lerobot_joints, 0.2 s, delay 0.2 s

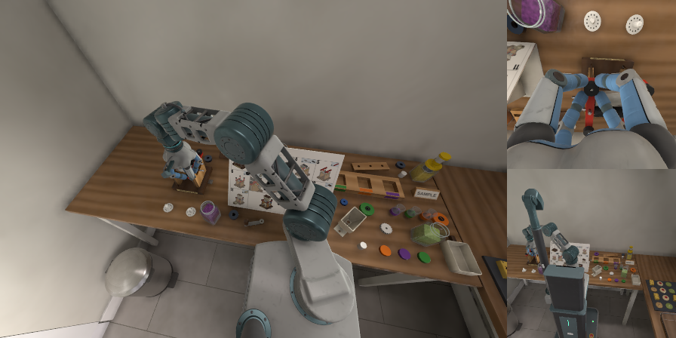R joints -22 -49 37 76 0 66 23, 364 502 159, 0 0 -100, 67 75 0, 24, tips 0 -21 158, 21 0 158, 0 22 158, -22 0 158. Torso joints 585. Base. Head 10 55. Camera 11 175 767, 56 10 -82, 17 -98 0
{"j1.pos": -22.3, "j2.pos": -48.8, "j3.pos": 37.5, "j4.pos": 76.4, "j5.pos": 0.0, "j6.pos": 66.1, "j7.pos": 22.8, "grip.pos": 15, "thumb_x.pos": 0.0, "thumb_y.pos": -20.8, "thumb_z.pos": 158.1, "index_x.pos": 21.0, "index_y.pos": 0.0, "index_z.pos": 158.1, "middle_x.pos": 0.0, "middle_y.pos": 21.9, "middle_z.pos": 157.9, "ring_x.pos": -21.7, "ring_y.pos": 0.0, "ring_z.pos": 158.1, "t1.pos": 585.5, "forward.pos": 0.0, "left.pos": 0.0, "turn_left.pos": 0.0, "pan.pos": 10.0, "tilt.pos": 55.0}

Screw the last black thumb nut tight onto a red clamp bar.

{"j1.pos": -23.5, "j2.pos": -47.2, "j3.pos": 36.8, "j4.pos": 77.7, "j5.pos": 0.0, "j6.pos": 65.4, "j7.pos": 39.2, "grip.pos": 3, "thumb_x.pos": 0.0, "thumb_y.pos": 4.9, "thumb_z.pos": 142.5, "index_x.pos": -16.1, "index_y.pos": 0.0, "index_z.pos": 133.3, "middle_x.pos": 0.0, "middle_y.pos": -14.3, "middle_z.pos": 133.2, "ring_x.pos": 15.9, "ring_y.pos": 0.0, "ring_z.pos": 132.5, "t1.pos": 585.4, "forward.pos": 0.1, "left.pos": 0.0, "turn_left.pos": 0.0, "pan.pos": 10.1, "tilt.pos": 55.0}
